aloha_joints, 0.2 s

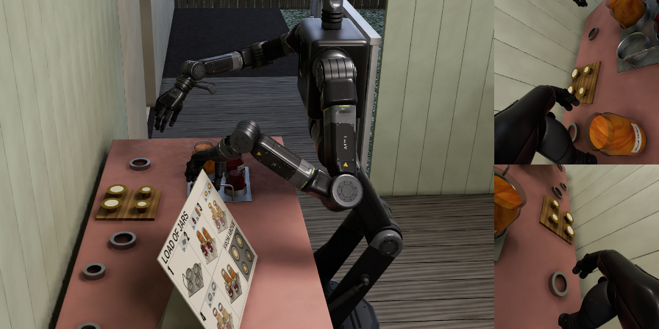R joints 45 52 -54 98 74 -42 -36, 522 -200 133, 34 2 -94, 43 89 17, 66, tips 15 6 125, 24 87 126, 6 88 126, -10 40 66, -22 39 59. L joints -4 35 13 127 55 -78 -39, 387 305 160, 30 13 -94, -65 75 -10, 82, tips 15 1 124, 24 -96 126, 6 -95 125, -10 -40 67, -22 -39 60. Torso joints 392. Base. Camera 354 1930 1026, -5 -90 -44, -100 5 1
[-0.065, 0.617, 0.230, 2.211, 0.953, -1.357, -0.675, 0.85, 0.015, 0.001, 0.124, 0.024, -0.096, 0.126, 0.006, -0.095, 0.125, -0.010, -0.040, 0.067, -0.022, -0.039, 0.060, 0.781, 0.902, -0.948, 1.702, 1.287, -0.734, -0.626, 0.69, 0.015, 0.006, 0.125, 0.024, 0.087, 0.126, 0.006, 0.088, 0.126, -0.010, 0.040, 0.066, -0.022, 0.039, 0.059, 0.392, 0.000, 0.000, 0.000]

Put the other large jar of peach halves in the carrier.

[-0.067, 0.617, 0.232, 2.208, 0.955, -1.354, -0.679, 0.85, 0.015, 0.002, 0.124, 0.024, -0.095, 0.126, 0.006, -0.095, 0.125, -0.010, -0.040, 0.067, -0.022, -0.039, 0.060, 0.783, 0.900, -0.949, 1.702, 1.285, -0.736, -0.624, 0.69, 0.015, 0.005, 0.125, 0.024, 0.088, 0.126, 0.006, 0.088, 0.126, -0.010, 0.040, 0.066, -0.021, 0.039, 0.060, 0.392, 0.000, 0.000, 0.000]
